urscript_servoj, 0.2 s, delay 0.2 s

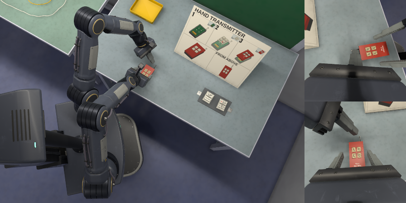R joints -77 69 -21 91 141 -5 61, 360 309 63, 45 44 -78, 71 -71 0, 75. L joints 39 28 -2 104 29 46 56, 420 367 64, 29 -49 -82, -86 -50 0, 0. Torso joints 502. Base. Camera 308 -131 1348, 5 21 -98, 98 -21 0
servoj([-1.3480, 1.2074, -0.3632, 1.5900, 2.4673, -0.0830, 1.0577]) # right
rq_move(81) # right
servoj([0.6878, 0.4933, -0.0414, 1.8083, 0.4985, 0.8045, 0.9774]) # left
rq_move(255) # left
set_torso([0.502])
set_base([0.000, 0.000, 0.0000])

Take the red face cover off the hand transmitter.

servoj([-1.3357, 1.2240, -0.3592, 1.5710, 2.4642, -0.0825, 1.0559]) # right
servoj([0.6822, 0.5075, -0.0370, 1.8117, 0.5047, 0.7855, 0.9761]) # left
rq_move(254) # left
set_base([0.000, 0.000, -0.0002])
